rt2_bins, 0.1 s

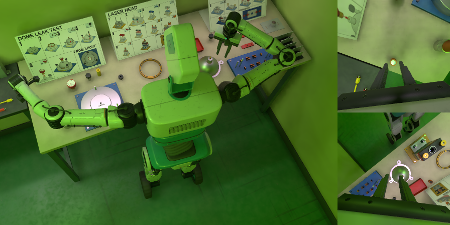R 329 -333 1112, 0 0 -100, 64 77 0, 35. L 378 702 906, -1 0 -100, -81 -59 1, 40. Base. Camera -540 285 2506, 39 -16 -91, -28 -96 5

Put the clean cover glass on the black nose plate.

0 128 128 128 128 128 128 185 128 128 124 128 128 128 176 128 128 128
